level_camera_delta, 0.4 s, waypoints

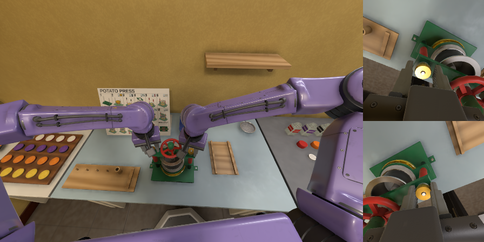R 41 472 243, 0 100 0, 95 0 -31, 27. L -128 471 252, 0 100 0, 98 0 22, 39. Base. Head -6 49. Camera 669, 0 75 66, 100 0 0

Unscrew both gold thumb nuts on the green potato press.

R499499500500379500490 L500500500500621500500 B500500500 E500500
